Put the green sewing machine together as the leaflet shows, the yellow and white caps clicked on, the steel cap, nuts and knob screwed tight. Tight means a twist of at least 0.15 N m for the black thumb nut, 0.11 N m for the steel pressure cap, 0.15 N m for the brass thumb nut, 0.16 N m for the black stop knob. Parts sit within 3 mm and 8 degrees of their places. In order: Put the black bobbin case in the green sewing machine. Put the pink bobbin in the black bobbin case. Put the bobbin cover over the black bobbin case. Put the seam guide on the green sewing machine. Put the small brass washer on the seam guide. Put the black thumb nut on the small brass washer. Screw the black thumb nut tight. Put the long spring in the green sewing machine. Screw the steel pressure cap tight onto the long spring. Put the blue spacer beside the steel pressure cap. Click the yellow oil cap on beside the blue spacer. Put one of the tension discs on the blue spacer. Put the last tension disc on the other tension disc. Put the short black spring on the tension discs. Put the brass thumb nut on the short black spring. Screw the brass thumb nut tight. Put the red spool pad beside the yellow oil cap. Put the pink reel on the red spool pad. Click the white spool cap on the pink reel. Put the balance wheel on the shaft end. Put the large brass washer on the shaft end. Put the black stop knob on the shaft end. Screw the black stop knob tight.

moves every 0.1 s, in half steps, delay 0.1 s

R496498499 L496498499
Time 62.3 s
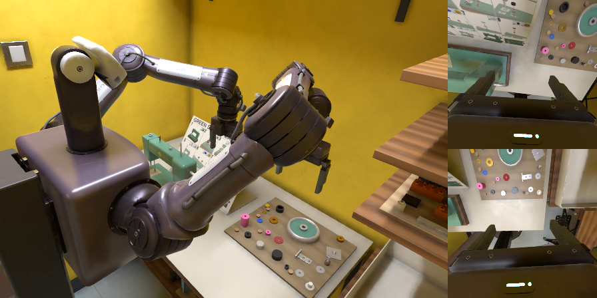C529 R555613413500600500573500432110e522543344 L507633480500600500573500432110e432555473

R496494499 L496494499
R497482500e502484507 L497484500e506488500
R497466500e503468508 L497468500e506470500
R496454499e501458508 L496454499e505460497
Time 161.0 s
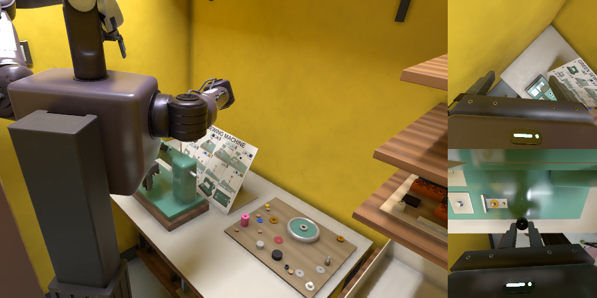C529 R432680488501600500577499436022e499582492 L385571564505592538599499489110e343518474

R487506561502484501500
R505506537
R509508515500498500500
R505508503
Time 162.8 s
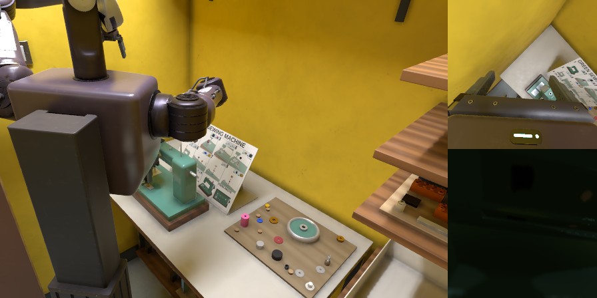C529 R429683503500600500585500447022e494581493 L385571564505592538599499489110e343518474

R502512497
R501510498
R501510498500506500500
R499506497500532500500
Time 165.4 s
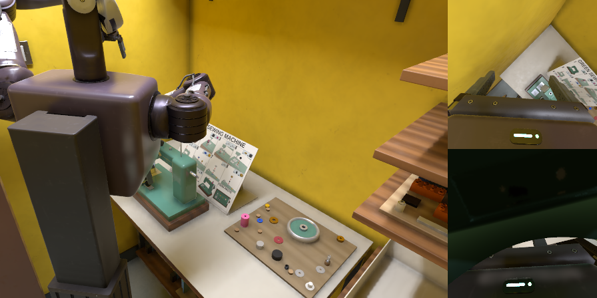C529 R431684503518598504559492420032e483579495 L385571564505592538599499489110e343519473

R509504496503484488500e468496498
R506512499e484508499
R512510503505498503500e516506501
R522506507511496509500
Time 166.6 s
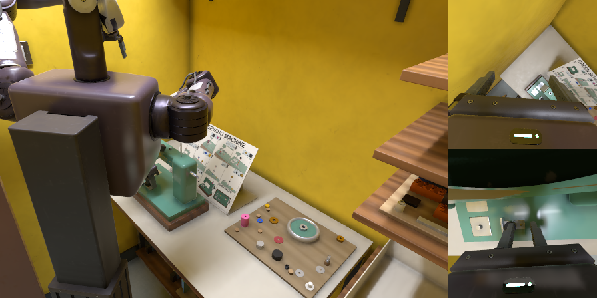C529 R433686500513597521570506428032e485577495 L385571564505592538599499489110e343519473

R493502515479506484500
R504502519486506489500
R509502515493504493500
hold
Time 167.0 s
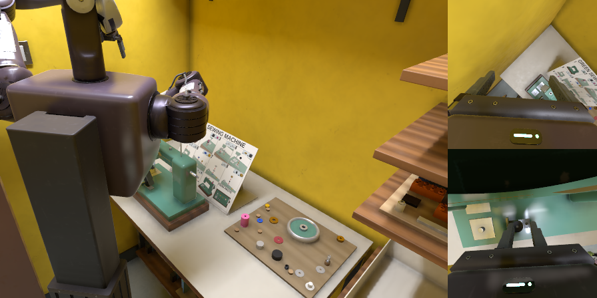C529 R431685503524597508567490426032e477578495 L384571564505592538599499489110e343519474

hold
hold
R518504502505500503500
R529506507512498508500
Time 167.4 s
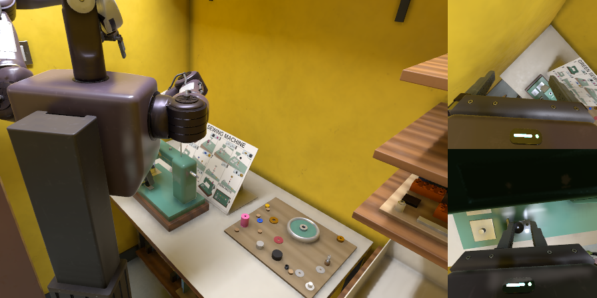C529 R432685503522597509567491426032e478577495 L385571564505592538599499489110e343519473

R533508500516494512500
R527510487518494516500
R513508475516496515500
R501508469511498509500
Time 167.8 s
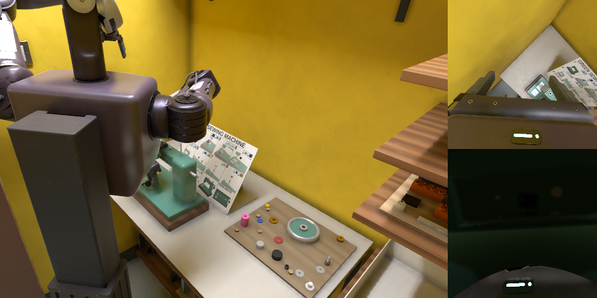C529 R436686502510597522570509429033e489576494 L385571564505592538599499489110e343519474

R486506474500500500500
R479506482489502491500
R476504497482504484500
R479502508479506482500
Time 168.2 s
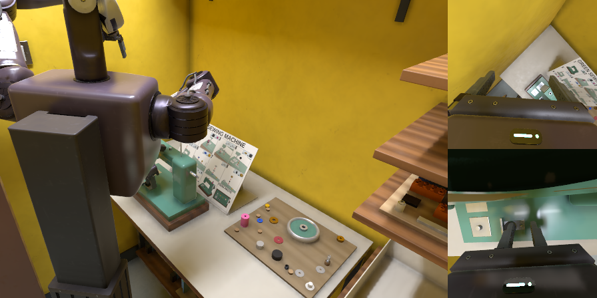C529 R434686500514597520569505428032e485577495 L385571564505592538599499489110e343519473

R490502515482506484500
R504502519488504490500
R517504518497502498500
R529506511507498507500
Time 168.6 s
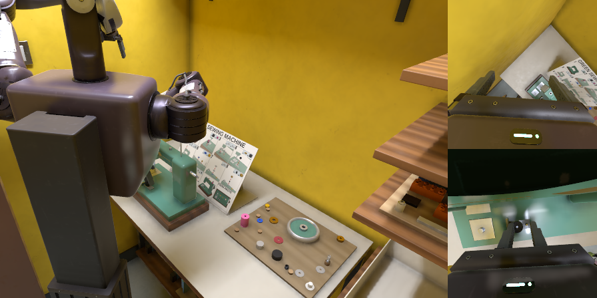C529 R432685504523597509567491426032e478578495 L384571564505592538599499489110e343519474

R533508497515494514500 L507498497502500501500
R527510484518494516500
R513508475516496515500
R501508469511498509500
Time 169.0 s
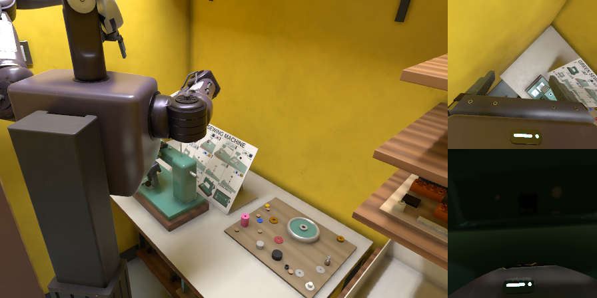C529 R436686503512597521570507429033e487576495 L385571564505592539599499489110e343519473

R486506474500500500500
R479506482491502492500
R476504497484504485500
R479502508479506482500
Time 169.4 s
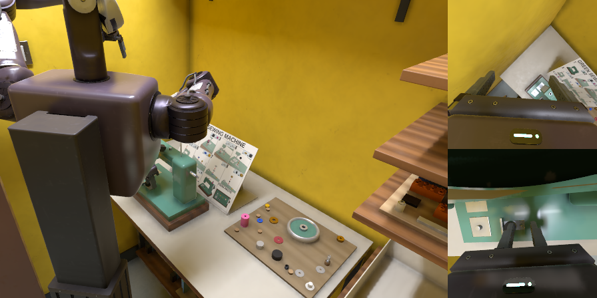C529 R433686500515597519569503428032e482578495 L385571564505592539599499489110e343519473

R490502515479506484500
R503502521486504489500
R517504518497502498500
R529506511507498507500
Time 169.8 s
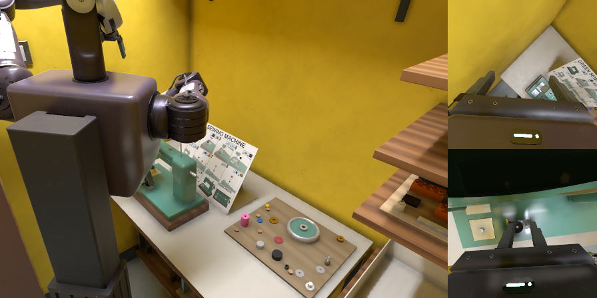C529 R432685503524597509567490426032e477578495 L385571564505592539599499489110e343519473

R534508498515496514500
R529510485520494517500
R514508474516494515500
R501508469511496509500
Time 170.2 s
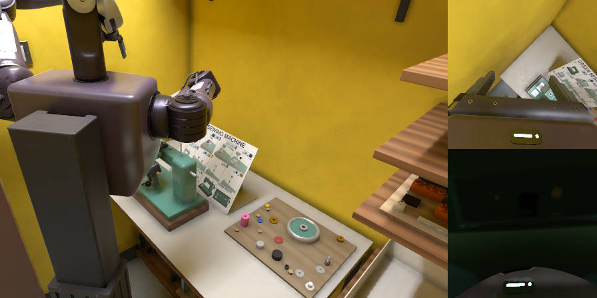C529 R436686503512597521570507429033e487577494 L385571564505592538599499489110e343519473

R486506474500500500500
R476504482489504491500
R474504496484506485500
R479502508479506482500
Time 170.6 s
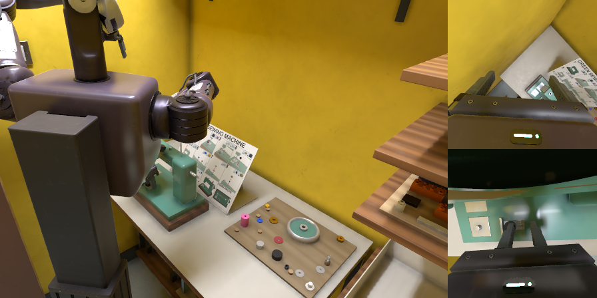C529 R433686500514597520569505428032e485578495 L385571564505592539599499489110e343519473

R490502515479506484500
R503502521486504489500
R519504519498500499500
R530506512507498507500
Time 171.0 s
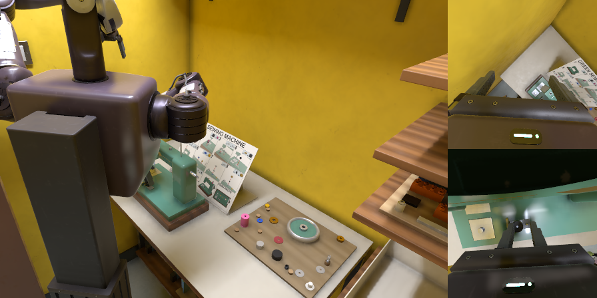C529 R431686503523597508567490426032e477579495 L384571564505592539599499489110e343519473

R534508498516496512500
R529510485520494517500
R513508473516496515500
R501508469511498509500
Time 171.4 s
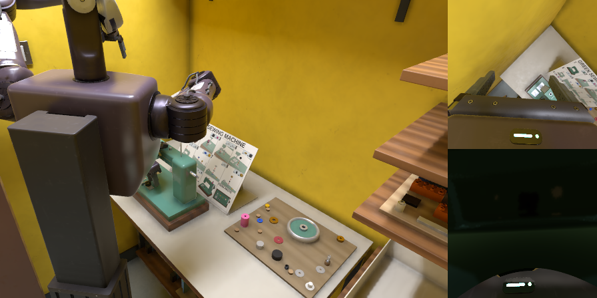C529 R437686502510597522570509429033e489577494 L385571564505592539599499489110e343519473

R485506476500500500500
R476504482489502491500
R474504496482504484500
R480502506479506482500
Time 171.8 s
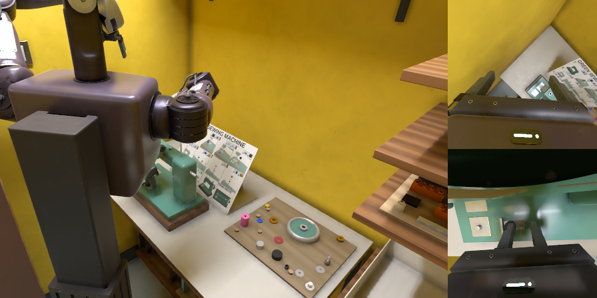C529 R433686500514597520569505428032e485578495 L385571564505592539599499489110e343519473

R490502515481506485500
R503502521488504490500
R521504518497502498500
R533506512506498506500
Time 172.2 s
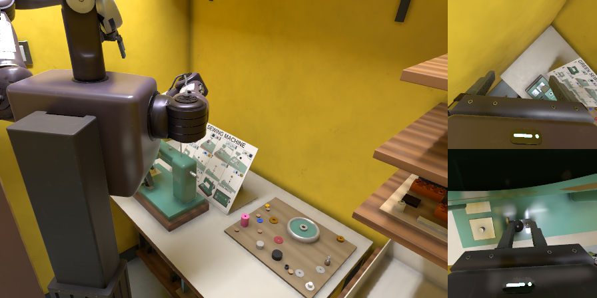C529 R431686503523597509567491426032e477579495 L384571564505592539599499489110e343519473

R536508499516496512500
R529510485521494516500
R514508474516494515500
R501508469511498509500
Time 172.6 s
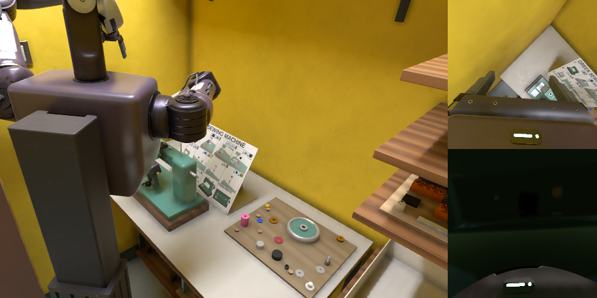C529 R436686503512597521570507429033e487577494 L385571564505592538599499489110e343519473

R485506476500500500500
R476504482489502491500
R474504496484504485500
R479502508479506482500
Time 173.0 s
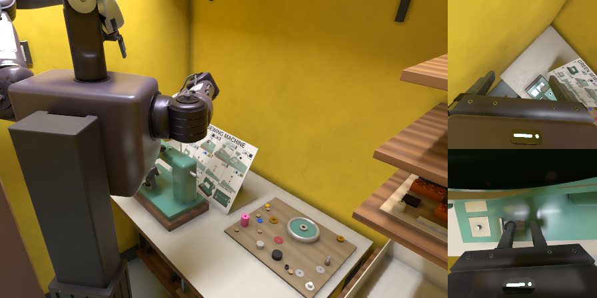C529 R433686500514597520570505428032e486578495 L385571564505592539599499489110e343519473

R490502515479506484500
R503502521486504489500
R517504518498502499500
R530506509507498507500
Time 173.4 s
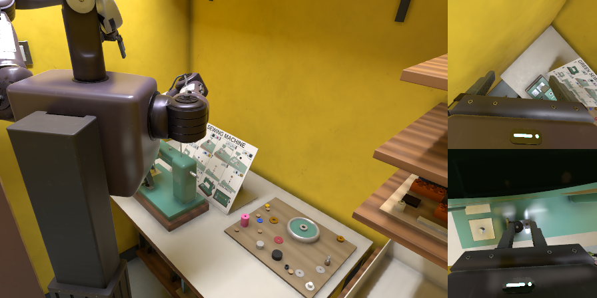C529 R432686504523597509567491426032e478579495 L384571564505592539599499489110e343519473

R534508498516496512500
R529510485520494517500
R514508474516496515500
R501508469511498509500
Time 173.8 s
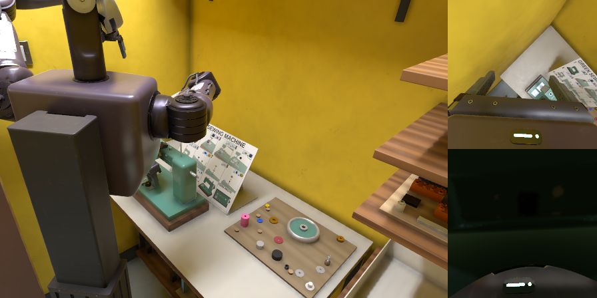C529 R436687503512597521570507429033e487577494 L385571564505592538599499489110e343519473

R486506474500500500500
R476504482489502491500
R474504496483504486500
R477502507477506483500
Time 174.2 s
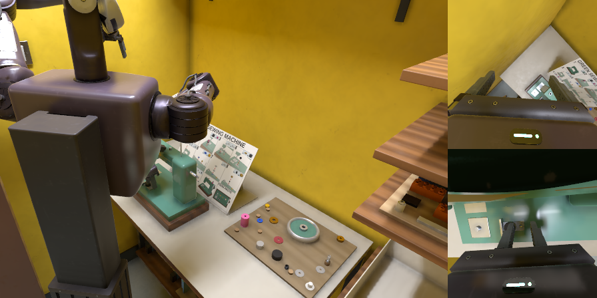C529 R434687500514597520569505428031e485578495 L385571564505592539599499489110e343519473

R485502516481506485500
R498502522488504490500
R511504524498502499500
R527506517507498507500
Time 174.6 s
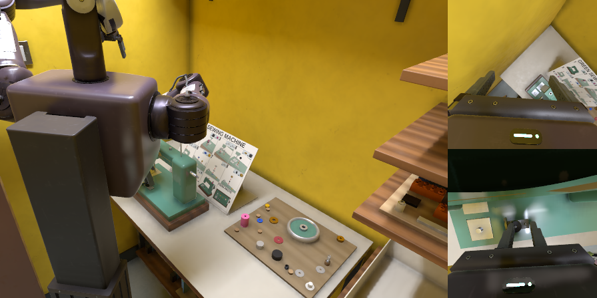C529 R432686502523597508567490426032e477579494 L385571563505592539599499489110e343519473

R531508503516496512500
R528508489521496516500
R519508486514496511500
hold
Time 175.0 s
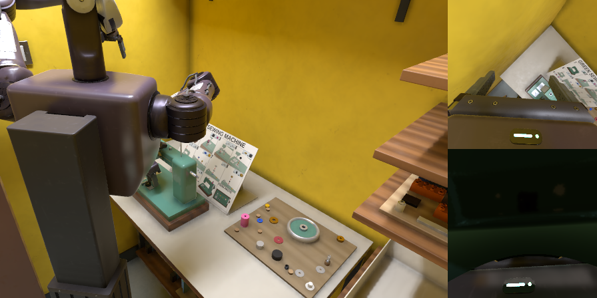C529 R436687503512597521570507429033e488578494 L385571564505592538599499489110e343519473

hold
hold
R503496495
R500488496496500500500
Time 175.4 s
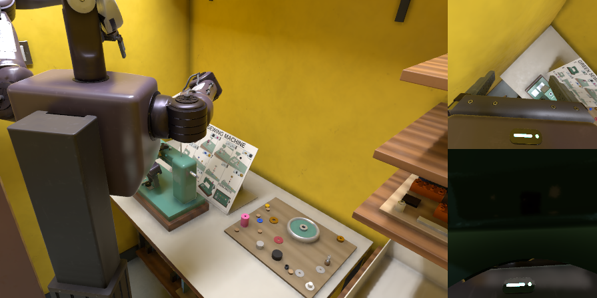C529 R437687503512597521570506429032e488577494 L385571564505592539599499489110e343519473

R491488499491492504500
R484494499486484507500
R477498499482480510500
R477500499482480510500
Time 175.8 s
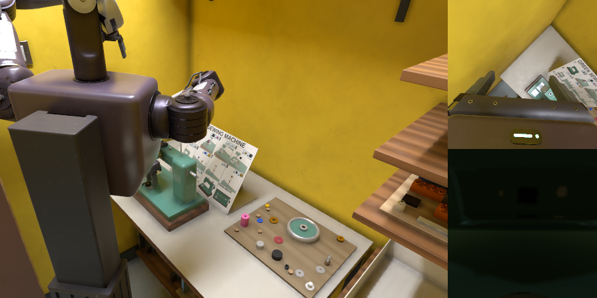C529 R434685503507599514575503434032e490576494 L385571564505592539599499489110e343519473

R478500500482480510500
R479502499483480508500
R489506498488488504500
R497512498
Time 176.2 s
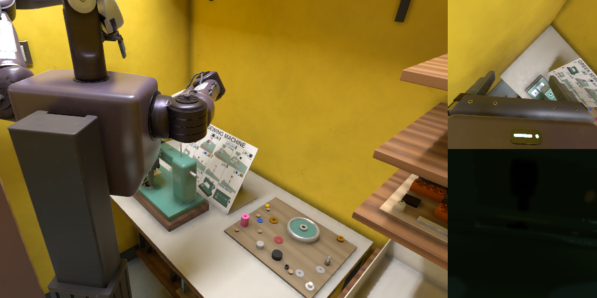C529 R429686503500600501584501446032e491577494 L385571564505592539599499489110e343519473

hold
R502502497
R502500497
hold
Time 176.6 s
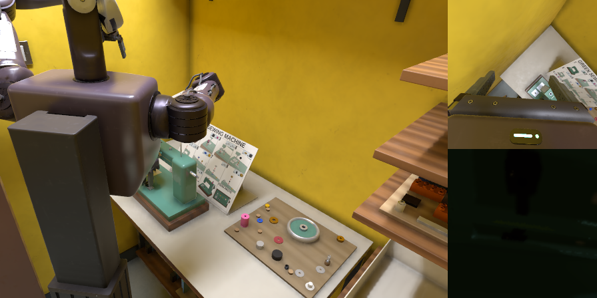C529 R429687503500600500584500446032e490578494 L385571564505592539599499489110e343519473

R501500498500500500468
R501498498
hold
hold
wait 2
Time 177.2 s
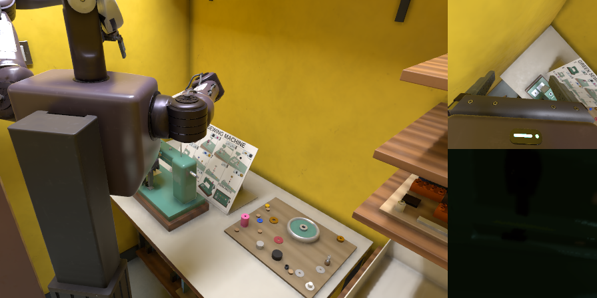C529 R429687503500600500584500446024e490578494 L385571564505592539599499489110e343519473

R501500498500504500500
R501500498500526500500
R500500500502552501500
R502500501502564501500
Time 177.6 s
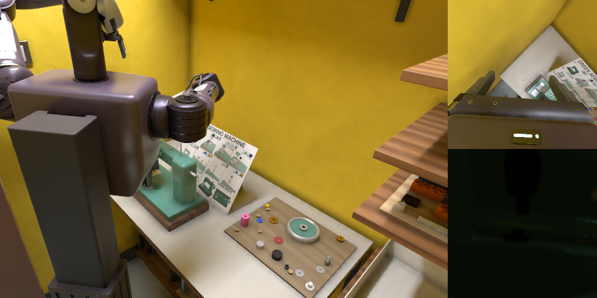C529 R428687503500600500576500435022e491580494 L385571564505592539599499489110e343519473

R502500501500562500500
R503500499500540500500
hold
R506500499501504498500
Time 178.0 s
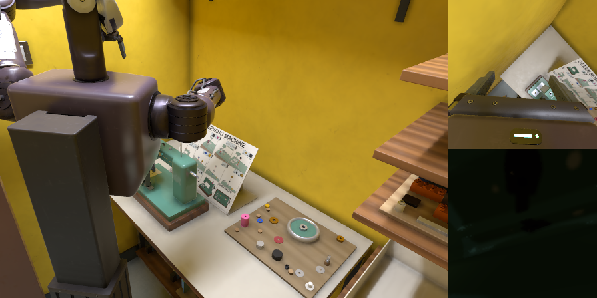C529 R428687503499600500550500413023e492582494 L385571564505592539599499489110e343519473

hold
hold
R506500502500520500500
R506500502500536500500
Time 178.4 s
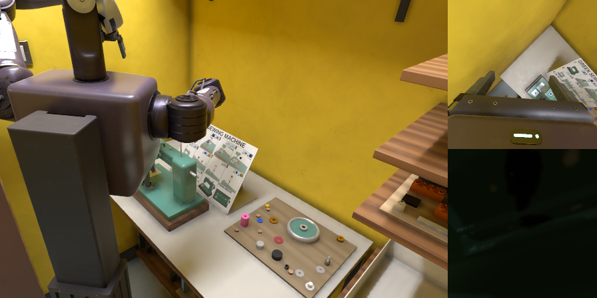C529 R428687503500600500549500413023e492583494 L385571564505592539599499489110e343519473

R506500502501526498500
R509500501
hold
hold
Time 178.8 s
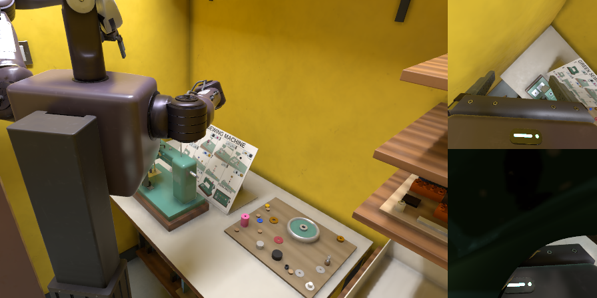C529 R427687503499600500534500406023e493584493 L385571564505592539599499489110e343519473

R510500499501500498510
R510500499501500498508
hold
hold
R500492496
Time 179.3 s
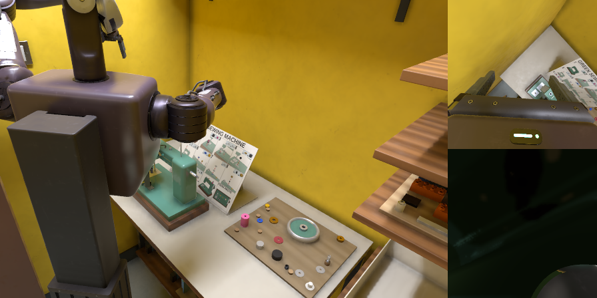C529 R428687504500600500533500406033e493584493 L385571564505592538599499489110e343519473

R495480492
R492470479500502500500
R492466457500504500500
R504474434500508500500
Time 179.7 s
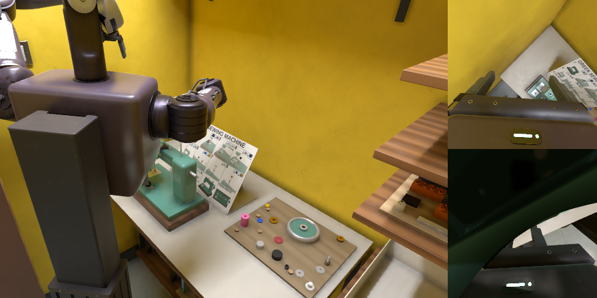C529 R427683501500600500533500405031e493582493 L385571564505592539599499489110e343519473

R528490416500514500500
R548500407500516500500
R555504407500518500500
R560506410500520500500
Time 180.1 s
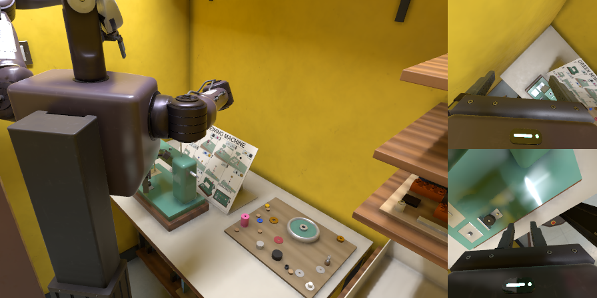C529 R435681480500600500521500402031e502584491 L385571564505592539599499489110e343519473

R565508413500520500500
R571510422500518500500
R578514429498520499500
R584518435498520499500
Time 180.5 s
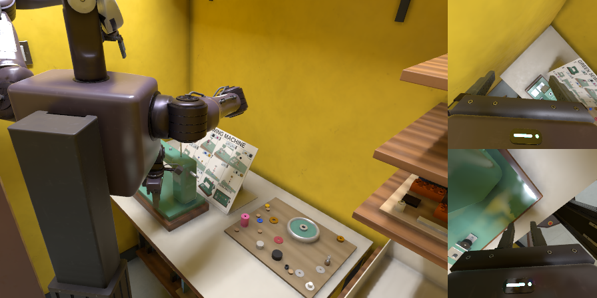C529 R449683465500600501508501400031e511586487 L385571564505592539599499489110e343519473

R589520446500520500500
R595522456500520500500e604490419
R598522465500520500500
R600524474500520500500
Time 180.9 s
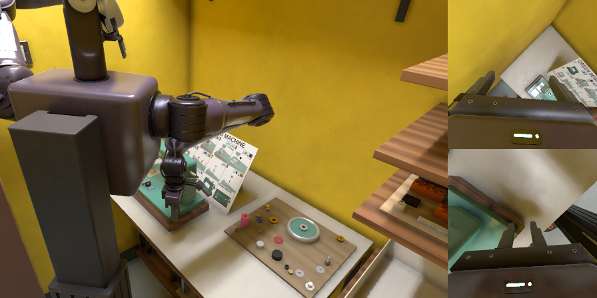C529 R469688454500600500492500400031e531587474 L385571564505592539599499489110e343519473

R599524478500520500500
R601520484500522500500
R599516483500522500500
R596512480500520500500
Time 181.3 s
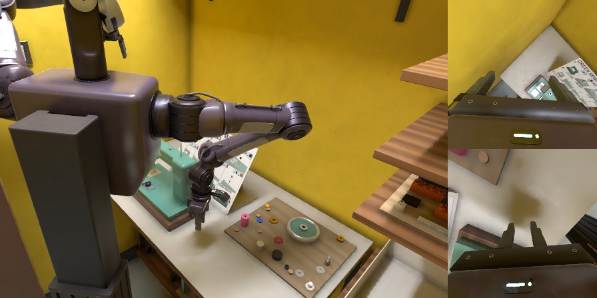C529 R491693450500600500476500403031e553582441 L386571564505592539599499489110e343518474

R598508477500520500500
R602504477500522500500e491472369 Le502502504
R603502476501524498500e487462409
R613498472499526497500e481454429
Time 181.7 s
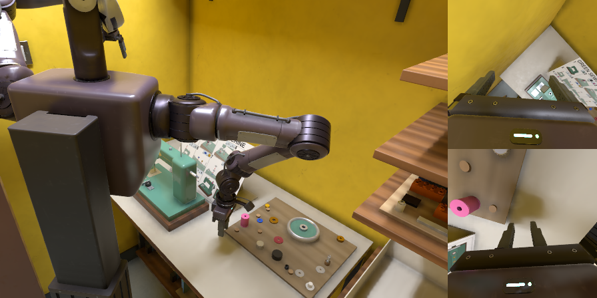C529 R516695444499600500458500409031e554574402 L386571564505592539599499489110e343519474

R608492476501524498500
R602490475500524500500
R598488473500526500500
R598484473501524498500e481484462
